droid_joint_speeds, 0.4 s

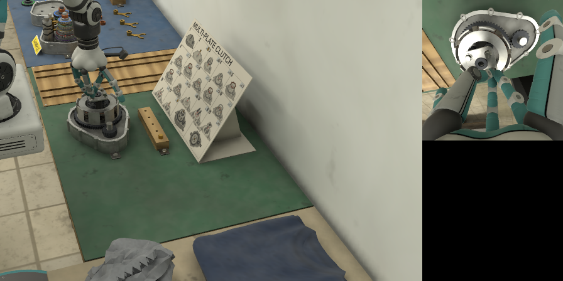R joints -39 14 134 0 32 -164, 351 236 951, 1 0 -100, -92 -39 0, 0, tips 0 -7 145, 102 -33 138, 7 4 150, -5 6 148, -101 -33 138. Torso joints 724. Base. Camera 62 -1268 1859, 34 74 -58, 92 -38 6

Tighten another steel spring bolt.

[0.00, 0.00, 0.00, 0.00, 0.01, -0.07, 1.00, 0.000, 0.000, 0.000, 0.000, 0.000, 0.000, 0.000, 0.000, 0.000, 0.000, 0.000, 0.000, 0.000, 0.000, 0.000, 0.000, 0.000, 0.000, 0.000]
